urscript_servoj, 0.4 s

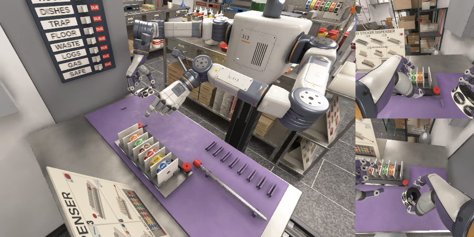R joints 82 54 -71 101 78 -79 76, 578 -209 186, -18 46 -87, 89 -30 -34, 51, tips 15 12 124, 24 79 125, 6 78 126, -10 42 56, -22 42 51. L joints 79 15 -82 98 25 -77 115, 629 -85 181, 35 -47 -81, -92 -34 -19, 46, tips 15 -5 125, 15 -89 125, 6 -43 74, -10 -40 66, -22 -40 59. Torso joints 722. Base. Camera 930 323 568, -55 -53 -65, -71 70 4
servoj([1.4251, 0.9486, -1.2450, 1.7689, 1.3700, -1.3703, 1.3197]) # right
rq_move(118) # right
set_thumb([0.015, 0.012, 0.124]) # right
set_index([0.024, 0.079, 0.125]) # right
set_middle([0.006, 0.078, 0.126]) # right
set_ring([-0.010, 0.042, 0.056]) # right
set_little([-0.022, 0.042, 0.051]) # right
servoj([1.3748, 0.2671, -1.4338, 1.7154, 0.4362, -1.3404, 1.9987]) # left
rq_move(133) # left
set_thumb([0.015, -0.005, 0.125]) # left
set_index([0.015, -0.089, 0.125]) # left
set_middle([0.006, -0.043, 0.074]) # left
set_ring([-0.010, -0.040, 0.066]) # left
set_little([-0.022, -0.040, 0.059]) # left
set_torso([0.722])
set_base([0.000, 0.000, 0.0000])

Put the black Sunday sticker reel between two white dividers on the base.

servoj([1.4598, 0.7324, -1.2108, 1.6244, 1.4395, -1.3975, 1.5389]) # right
rq_move(157) # right
set_thumb([0.016, 0.026, 0.123]) # right
set_index([0.023, 0.074, 0.125]) # right
set_middle([0.006, 0.070, 0.124]) # right
set_ring([-0.010, 0.043, 0.056]) # right
set_little([-0.021, 0.041, 0.051]) # right
servoj([1.2946, 0.3120, -1.4197, 1.9075, 0.2169, -1.4388, 2.2685]) # left
rq_move(131) # left
set_thumb([0.015, -0.004, 0.125]) # left
set_middle([0.006, -0.044, 0.073]) # left
set_ring([-0.010, -0.040, 0.065]) # left
set_little([-0.021, -0.040, 0.059]) # left
set_base([0.000, 0.000, -0.0001])
